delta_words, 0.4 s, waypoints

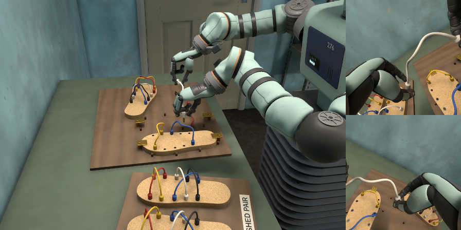R 18 413 797, -12 97 -21, -98 -8 19, 1, tips 14 29 105, 15 48 105, 5 38 53. L 29 451 680, -21 96 16, 94 15 32, 11, tips 13 -23 105, 13 -56 105, 5 -37 62. Base. Camera 632, 0 56 83, 100 0 0

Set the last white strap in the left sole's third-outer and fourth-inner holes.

R right 0 close 1t502513496i501487494m500500500 L right 0 close 1t499500500i499501500m500500501 B500500500
